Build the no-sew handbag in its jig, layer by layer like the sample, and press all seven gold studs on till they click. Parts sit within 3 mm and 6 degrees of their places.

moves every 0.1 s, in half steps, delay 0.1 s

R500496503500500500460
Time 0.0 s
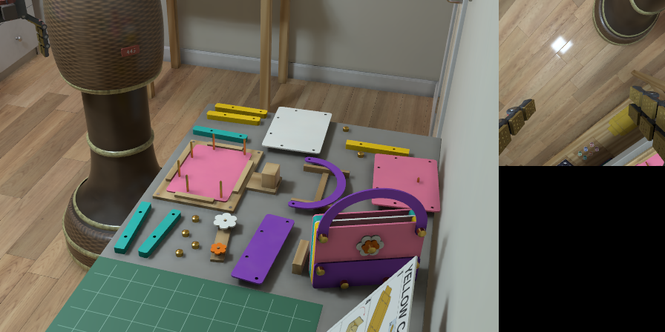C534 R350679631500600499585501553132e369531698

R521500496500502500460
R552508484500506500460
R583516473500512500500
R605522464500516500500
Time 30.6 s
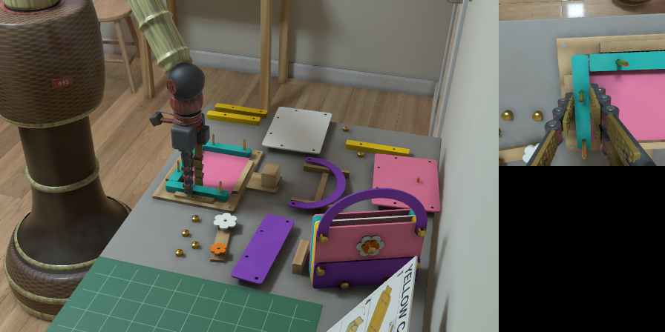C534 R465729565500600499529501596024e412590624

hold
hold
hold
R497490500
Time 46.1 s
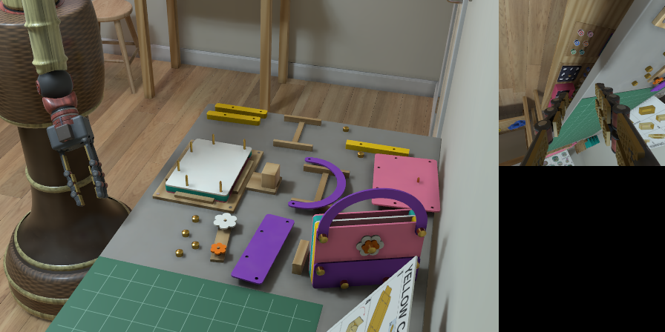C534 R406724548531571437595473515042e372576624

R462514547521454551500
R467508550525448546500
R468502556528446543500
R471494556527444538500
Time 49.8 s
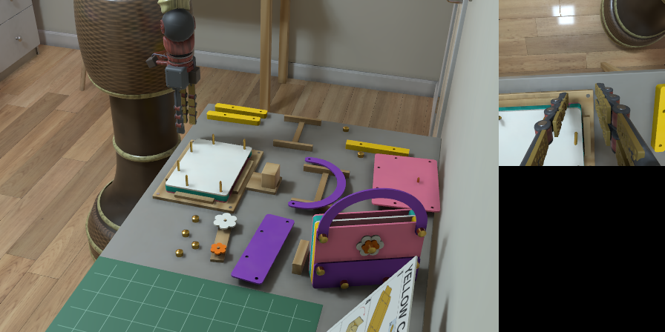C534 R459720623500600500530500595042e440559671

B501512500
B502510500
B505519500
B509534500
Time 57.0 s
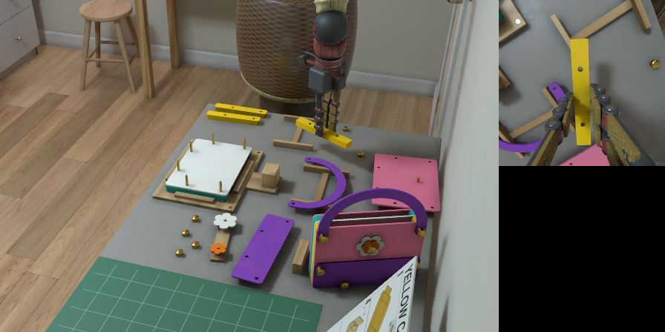C534 R545715606501600501574499568023e544556659

R375494480500552503500
R375494480500554503500
R375496480500552503500
R376496478500550503500
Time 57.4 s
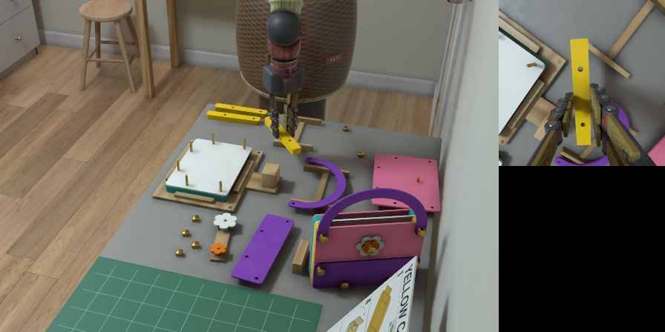C534 R518714602502600501594498534023e528557659

R376496478500550503500
R375496480500548503500
R375498480500544503500
R382500480499538502500
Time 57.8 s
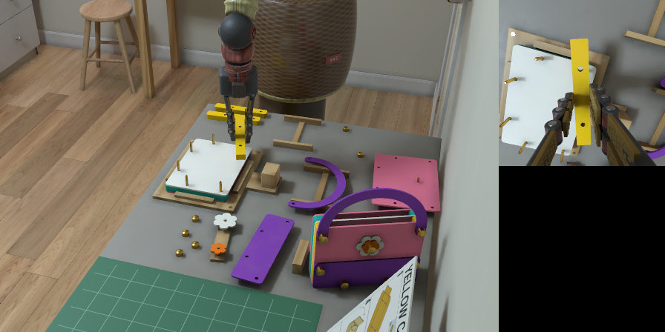C534 R490713597502600501600499497023e512562658

R392498483499532502500
R417498487500522503500
R446498492500514503500
R475496496
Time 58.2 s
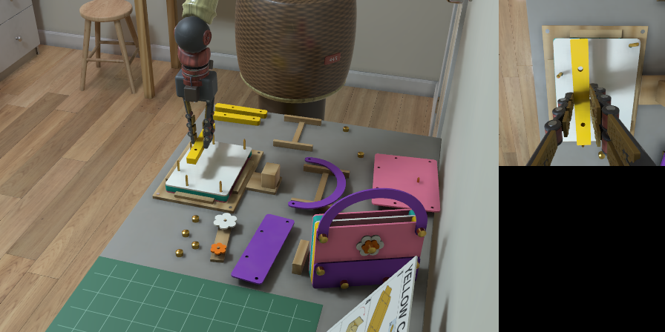C534 R467714593502600501596498474023e500569657

hold
hold
hold
hold
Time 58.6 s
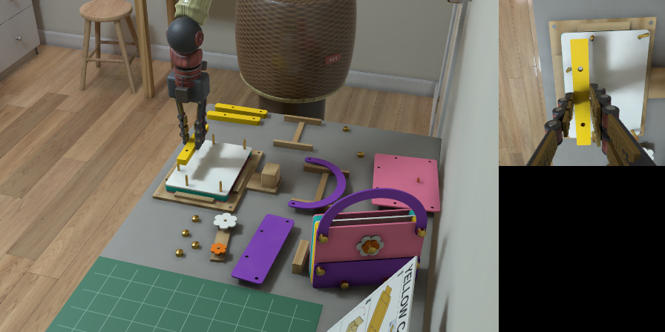C534 R464714592501600501596499471023e498570657

hold
R502498504
hold
hold
hold
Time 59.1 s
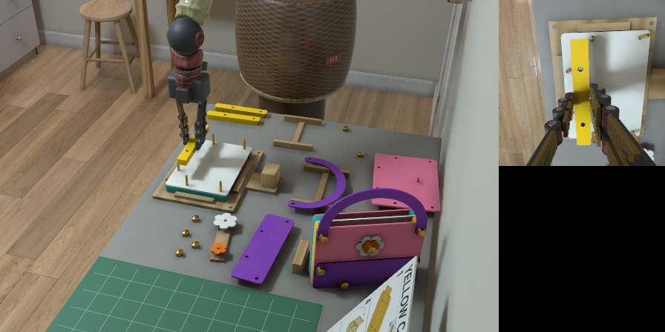C534 R464714592501600501596499471023e498570657

R482500501
R464504501497502500500
R469508501
R484508501
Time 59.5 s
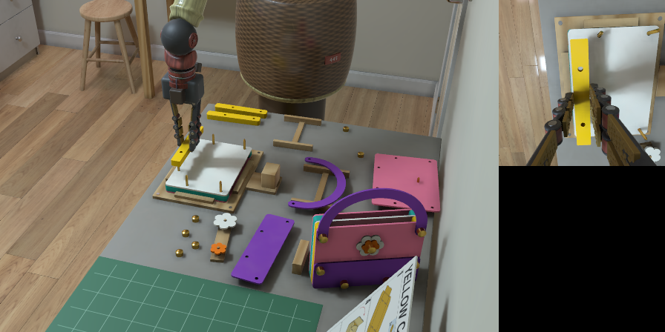C534 R459715592501600500596499470023e496571657

R496506502
R500506503
R502508504
R500508503
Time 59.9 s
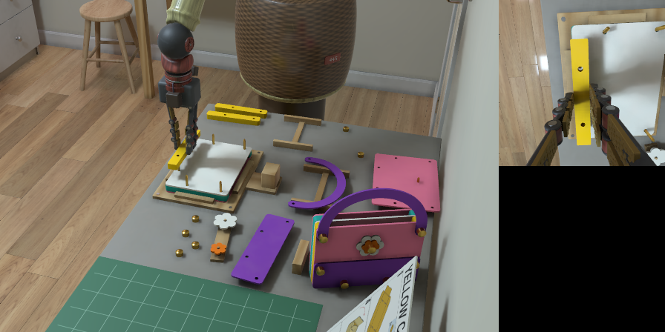C534 R458718592501600500596499470023e495574657

hold
hold
hold
hold
hold
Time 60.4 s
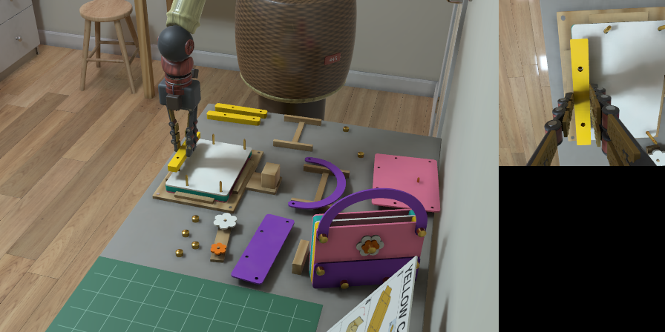C534 R458719592501600500596499470023e495575656

hold
R500496503502500501500
R500498503
R502508501
R500518503
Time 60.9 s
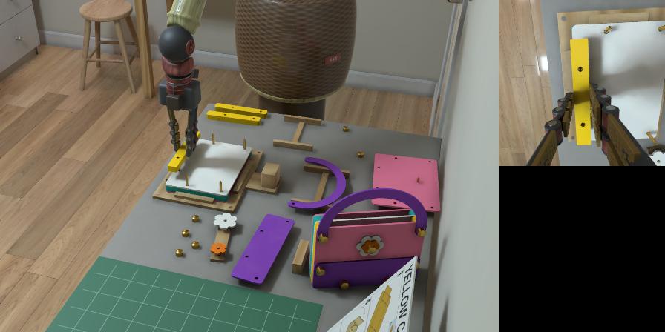C534 R458719592500600500596500470023e495575656

R500520503
R500518503
R500512503
R500506503
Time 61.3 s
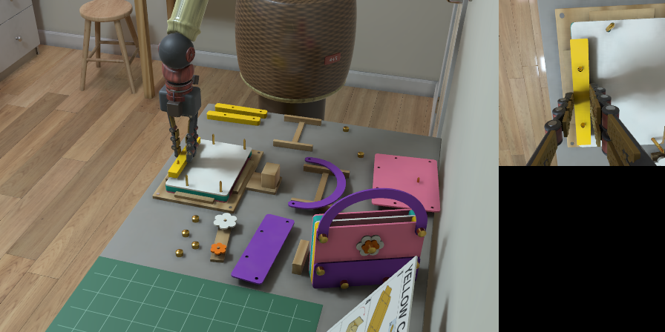C534 R458724591500600501596500470024e494578654

hold
hold
R502498504501500498508
hold
